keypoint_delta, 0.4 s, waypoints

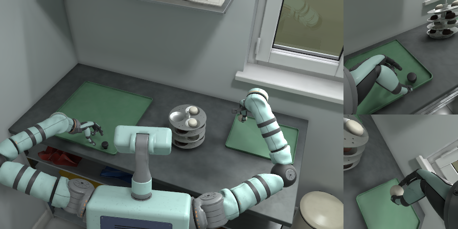R 298 994 1048, 1 100 0, -2 0 100, 16, tips 13 20 104, 13 59 105, 6 38 53. L -328 1087 1012, 44 88 -18, -37 0 -93, 33, tips 13 -8 104, 13 -70 105, 5 -36 62. Base. Camera 1155, 0 68 73, 100 0 0

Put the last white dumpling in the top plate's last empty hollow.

R359454470502500515492500484t500506499i501493499m500500500 L500500500498500496501500504t500500500i500500500m500500500 B500500500
